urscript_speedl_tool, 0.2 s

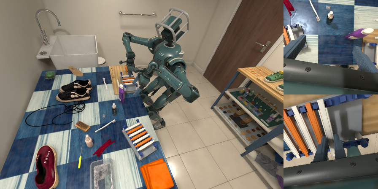R -44 754 1050, 0 100 0, -28 0 96, 15. L 10 579 661, -50 86 -6, -10 1 99, 110. Base. Camera 1594, 7 69 72, 100 -10 0

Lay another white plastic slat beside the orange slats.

speedl(in_tool([0.000, -0.001, 0.043, 0.00, 0.00, 0.00]), a=5) # right
rq_move(229) # right
speedl(in_tool([0.000, 0.000, 0.000, 0.00, 0.00, 0.00]), a=5) # left
rq_move(0) # left
set_base([0.000, 0.000, 0.00])
